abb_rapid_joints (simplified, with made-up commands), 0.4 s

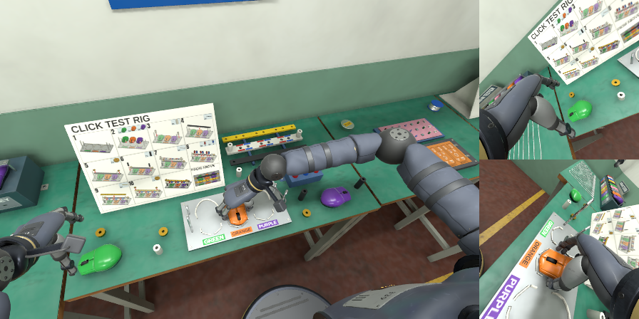R joints 85 5 -103 85 93 -40 -13, 448 166 35, 1 -1 -100, -1 100 -1, 66, tips 15 6 125, 24 87 126, 7 87 125, -10 40 63, -22 40 56. L joints 102 107 -87 107 89 -68 2, 397 558 211, 0 0 -100, -100 -4 0, 96, tips 15 12 123, 23 -104 125, 6 -105 125, -10 -40 66, -21 -39 60. Torso joints 641. Base. Camera 144 279 742, 57 -21 -79, -29 -96 5
T_ROB_R: MoveAbsJ [84.6,4.6,-102.8,85.1,92.9,-40.3,-13.4], v10, fine, tool0;
T_ROB_R: g_MoveTo 65.9;
T_ROB_R: Set_thumb [15.1,5.9,124.7];
T_ROB_R: Set_index [24.1,86.7,125.6];
T_ROB_R: Set_middle [6.9,86.8,125.4];
T_ROB_R: Set_ring [-9.9,40.4,62.7];
T_ROB_R: Set_little [-21.6,39.5,56.5];
T_ROB_L: MoveAbsJ [102.1,107.3,-87.0,107.0,89.2,-67.9,2.3], v10, fine, tool0;
T_ROB_L: g_MoveTo 96.0;
T_ROB_L: Set_thumb [15.1,11.5,123.1];
T_ROB_L: Set_index [23.2,-104.4,124.7];
T_ROB_L: Set_middle [6.1,-105.5,125.3];
T_ROB_L: Set_ring [-9.7,-40.0,66.4];
T_ROB_L: Set_little [-21.1,-39.0,60.1];
Set_torso [641.1];
Set_base [0.0,0.0,0.0];

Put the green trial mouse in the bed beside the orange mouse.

T_ROB_R: MoveAbsJ [87.5,7.7,-100.3,90.4,97.6,-43.8,-18.6], v100, fine, tool0;
T_ROB_R: g_MoveTo 65.6;
T_ROB_R: Set_thumb [14.9,6.0,124.7];
T_ROB_R: Set_index [24.1,87.0,125.6];
T_ROB_R: Set_middle [6.9,86.9,125.4];
T_ROB_R: Set_ring [-9.9,40.0,66.0];
T_ROB_R: Set_little [-21.1,39.1,59.3];
T_ROB_L: MoveAbsJ [97.8,106.3,-98.2,101.9,88.9,-52.8,-2.1], v300, fine, tool0;
T_ROB_L: g_MoveTo 77.4;
T_ROB_L: Set_thumb [15.2,-0.1,124.2];
T_ROB_L: Set_index [23.2,-91.3,125.4];
T_ROB_L: Set_middle [6.6,-94.0,125.3];
T_ROB_L: Set_ring [-9.8,-40.3,66.2];
T_ROB_L: Set_little [-20.5,-38.4,60.3];
Set_base [-0.1,0.0,0.0];
